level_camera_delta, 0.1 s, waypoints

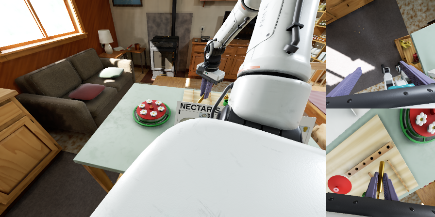R 229 386 576, 7 99 14, -57 -8 82, 17. L -431 117 -56, 0 100 0, 47 0 88, 128. Base. Head -62 40. Camera 525, 0 64 77, 100 0 0

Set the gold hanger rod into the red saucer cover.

R457498510509487489483 L500500499500500500500 B500500500 E500500
